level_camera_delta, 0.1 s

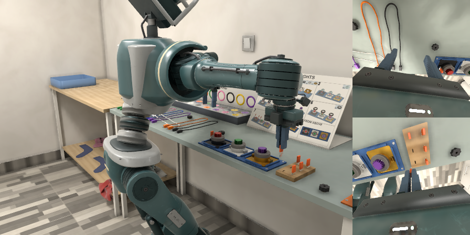R 331 355 934, 1 100 0, 58 0 -82, 5. L 150 325 1438, -1 100 0, 44 0 -90, 70. Base. Camera 456, -1 26 96, 100 3 0

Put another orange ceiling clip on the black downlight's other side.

R476479543499499501495 L500500500 B500500500
